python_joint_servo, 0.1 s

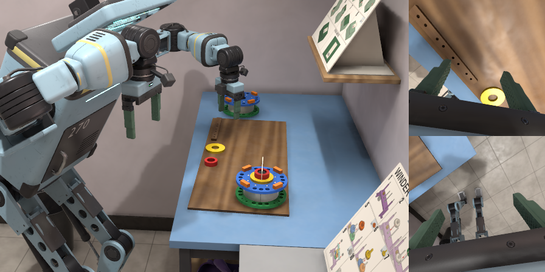R joints 152 42 -90 113 -60 100 -107, 410 -175 313, 0 0 -100, 0 -100 0, 110. L joints 90 92 -61 119 89 -89 87, 376 474 101, 0 2 -100, 86 -50 -1, 80. Torso joints 364. Base. Camera 1046 -1215 841, -38 83 -42, 91 41 0
right.servo_j([2.652, 0.740, -1.578, 1.971, -1.046, 1.743, -1.867])
right.gripper.move(0.110)
left.servo_j([1.565, 1.607, -1.069, 2.084, 1.558, -1.547, 1.526])
left.gripper.move(0.080)
torso.move(0.364)
base.move(0.000, 0.000, 0.000)

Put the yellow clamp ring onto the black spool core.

left.servo_j([1.543, 1.477, -1.054, 2.193, 1.512, -1.580, 1.754])
